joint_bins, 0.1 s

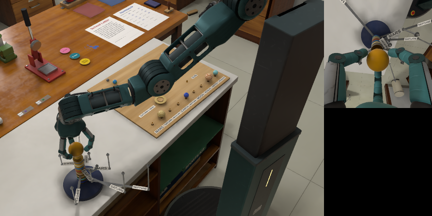R joints -75 46 44 -37 -85 -98, 275 508 209, -5 0 -100, -99 9 5, 52, tips 0 -35 152, 30 17 152, -30 17 152. Torso joints 835. Base. Camera -528 790 1167, 56 -46 -69, -62 -78 2

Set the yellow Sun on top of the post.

132 126 135 145 141 88 98 128 128 128 128 128 128 128 128 128 128 128 128 128
